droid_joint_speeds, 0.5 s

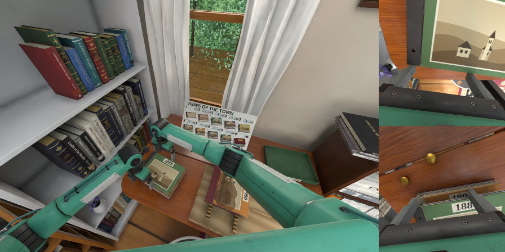R joints 52 -4 -65 57 -130 90 -92, 610 105 70, -9 2 -100, -58 -82 4, 110. L joints 26 36 -49 110 45 -100 17, 464 211 73, -5 -2 -100, -58 -82 4, 110. Torso joints 737. Base. Head -6 45. Camera 139 23 774, 70 -9 -71, -10 -99 2

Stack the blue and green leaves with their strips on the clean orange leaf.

[0.00, 0.02, 0.00, 0.04, 0.00, 0.00, 0.00, 0.00, -0.01, 0.00, 0.00, 0.02, -0.02, 0.01, 0.02, 0.00, 0.000, 0.000, 0.000, 0.000, 0.00, 0.00]
